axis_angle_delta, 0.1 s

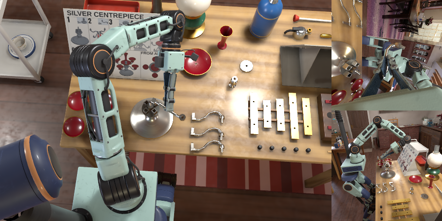R 316 -129 255, -86 -2 -52, -47 -40 79, 6. Base. Camera -123 -141 1381, 35 2 -94, 6 -100 1

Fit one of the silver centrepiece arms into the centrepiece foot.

position: -0.3 0.4 -3.0; rotation: 0.74 0.32 -0.59 9.2; gripper: 0.7
